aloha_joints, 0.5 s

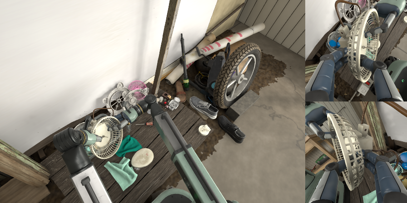R joints 17 89 173 84 -100 31, 644 -98 494, 10 99 -10, 83 -14 -54, 0, tips 0 -4 144, 12 9 146, -12 10 146. L joints -10 114 159 20 -95 46, 632 -13 551, 25 -39 -89, -85 -52 -1, 0, tips 0 -2 139, 12 -19 149, -12 -18 145. Torso joints 19. Camera 250 83 1340, 36 -43 -82, -68 -72 8
[-0.166, 1.995, 0.159, 0.351, -1.650, 0.805, 0.00, 0.000, -0.002, 0.139, 0.012, -0.019, 0.149, -0.012, -0.018, 0.145, 0.289, 1.556, 0.173, 1.463, -1.753, 0.536, 0.00, 0.000, -0.004, 0.144, 0.012, 0.009, 0.146, -0.012, 0.010, 0.146, 0.019]

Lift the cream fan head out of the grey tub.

[-0.165, 1.995, 0.158, 0.354, -1.648, 0.805, 0.39, 0.000, 0.032, 0.145, 0.012, -0.032, 0.147, -0.012, -0.034, 0.147, 0.289, 1.556, 0.173, 1.468, -1.755, 0.536, 0.00, 0.000, 0.026, 0.122, 0.012, -0.017, 0.130, -0.012, -0.017, 0.131, 0.020]
